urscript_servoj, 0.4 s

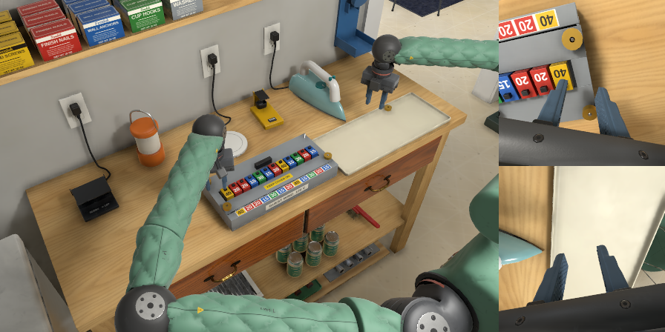R joints 112 57 -99 111 -75 94 -56, 706 -294 116, -1 0 -100, -94 -34 0, 38. L joints 122 59 -112 110 -74 90 21, 709 345 111, 0 0 -100, 45 89 0, 36. Torso joints 511. Base. Camera -67 719 1066, 59 -37 -72, -56 -83 -3
servoj([1.9598, 0.9912, -1.7296, 1.9367, -1.3144, 1.6484, -0.9760]) # right
rq_move(167) # right
servoj([2.1285, 1.0358, -1.9517, 1.9218, -1.2853, 1.5740, 0.3654]) # left
rq_move(171) # left
set_torso([0.511])
set_base([0.000, 0.000, 0.0000])

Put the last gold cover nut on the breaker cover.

servoj([1.9236, 1.0722, -1.6949, 1.8698, -1.3629, 1.6938, -1.8467]) # right
servoj([2.1817, 1.0540, -2.0125, 1.9644, -1.2698, 1.5448, 1.0751]) # left
set_base([0.000, 0.000, 0.0002])
